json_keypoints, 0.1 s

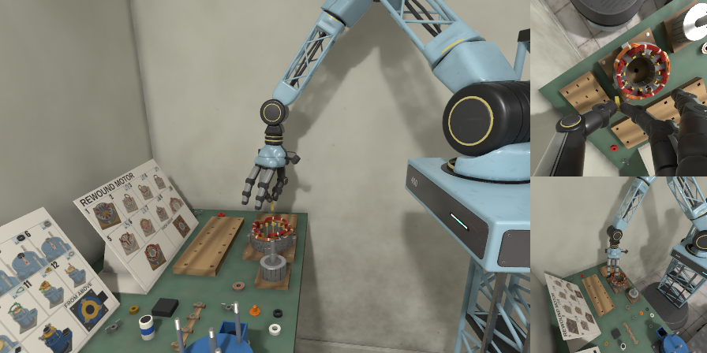R 524 -344 915, 6 6 -100, 62 78 9, 2, tips 0 -14 176, 30 95 176, 0 11 178, -30 95 176. Base. Camera 438 639 1292, 10 -95 -30, -99 -10 -4
{"arm": {"points": [517.2, -351.5, 1034.5, 517.7, -352.8, 914.0, 531.2, -335.6, 915.9], "thumb": [0.0, -14.1, 175.6], "index": [30.3, 95.0, 176.5], "middle": [0.0, 11.2, 178.0], "ring": [-30.3, 95.0, 175.7]}, "base": [0.0, 0.0, 0.000]}

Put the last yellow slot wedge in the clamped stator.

{"arm": {"points": [546.9, -307.3, 1033.3, 548.5, -306.4, 912.9, 554.0, -287.3, 914.8], "thumb": [0.0, -0.7, 169.9], "index": [30.3, 94.4, 176.6], "middle": [0.0, -9.9, 168.0], "ring": [-30.3, 94.1, 175.9]}, "base": [0.1, 0.0, 0.000]}
